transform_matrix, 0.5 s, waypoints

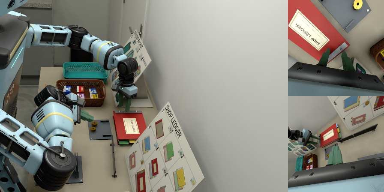R 369 -4 181, 67 39 -63, 8 -88 -46, 0. L 516 268 73, 0 -1 -100, -63 78 -1, 38. Base. Camera 417 -1147 965, 11 86 -50, 99 -7 11
right matrix: 0.736 0.082 0.672 0.369 -0.260 -0.882 0.393 -0.004 0.625 -0.464 -0.628 0.181; gripper: 0.000
left matrix: -0.780 -0.626 0.002 0.516 -0.626 0.780 -0.009 0.268 0.004 -0.008 -1.000 0.073; gripper: 0.038
base: 0.000 0.000 0.000

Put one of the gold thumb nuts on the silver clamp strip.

right matrix: 0.735 0.082 0.673 0.369 -0.260 -0.883 0.392 -0.004 0.626 -0.463 -0.628 0.181
left matrix: 0.138 -0.990 0.001 0.474 -0.990 -0.138 -0.008 0.247 0.008 0.000 -1.000 0.077
